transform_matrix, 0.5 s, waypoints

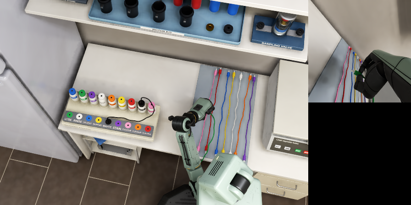R 531 7 855, 9 -48 -88, 89 -36 29, 0, tips 23 42 128, 24 68 131, 8 54 76, -14 52 68. Base. Camera -177 210 2530, 41 4 -91, 6 -100 -2
matrix: 0.453 0.887 0.089 0.531 0.802 -0.362 -0.475 0.007 -0.389 0.287 -0.875 0.855; gripper: 0.000; thumb: 0.023 0.042 0.128; index: 0.024 0.068 0.131; middle: 0.008 0.054 0.076; ring: -0.014 0.052 0.068
base: 0.000 0.000 0.000

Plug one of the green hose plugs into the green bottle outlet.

matrix: -0.021 0.988 0.151 0.444 0.658 0.127 -0.742 0.014 -0.753 0.084 -0.653 0.860; thumb: 0.026 0.065 0.114; index: 0.030 0.046 0.115; middle: 0.008 0.054 0.075; ring: -0.014 0.052 0.067
base: 0.000 0.000 0.001
